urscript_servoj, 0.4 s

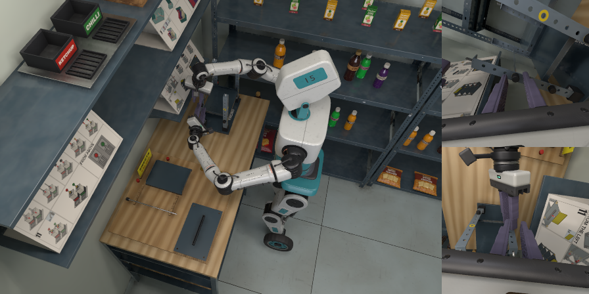R joints 118 -10 -101 30 -74 105 -50, 580 -26 335, 15 -14 -98, 99 -1 15, 22. L joints 76 29 -87 75 -12 34 -154, 585 -82 216, 17 -98 -11, -50 1 -87, 34. Torso joints 391. Base. Camera 120 1094 1727, 16 -53 -83, -96 -28 -1
servoj([2.0671, -0.1761, -1.7589, 0.5317, -1.2966, 1.8287, -0.8790]) # right
rq_move(211) # right
servoj([1.3179, 0.5035, -1.5174, 1.3094, -0.2078, 0.5850, -2.6884]) # left
rq_move(188) # left
set_torso([0.391])
set_base([0.000, 0.000, 0.0000])

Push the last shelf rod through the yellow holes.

servoj([2.0671, -0.1752, -1.7589, 0.5330, -1.2967, 1.8282, -0.8786]) # right
servoj([1.3132, 0.5717, -1.5060, 1.3541, -0.2149, 0.6108, -2.6818]) # left
set_base([0.000, 0.000, -0.0002])
